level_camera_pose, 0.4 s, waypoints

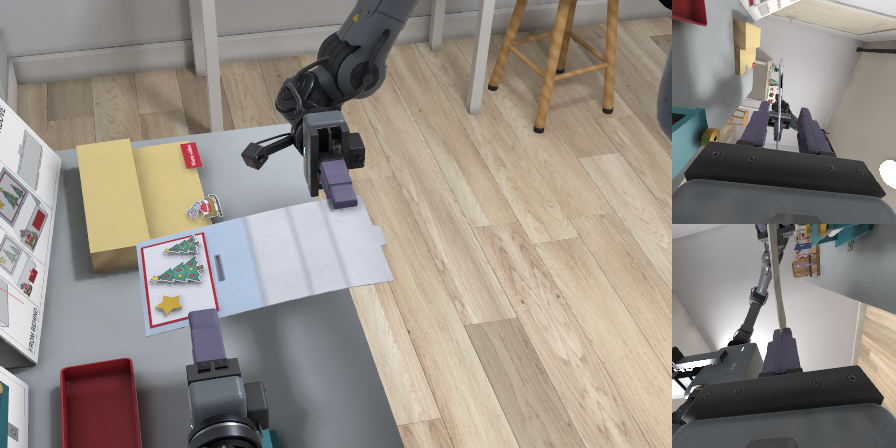R 22 716 877, 22 0 -98, 1 100 0, 0. L -119 728 669, -22 0 98, 0 -100 0, 41. Camera 911, 1 65 76, 100 -2 0
R505679469522500402501600500000 L470682417478500598500400500041

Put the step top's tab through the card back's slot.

R505679469522500402500600500000
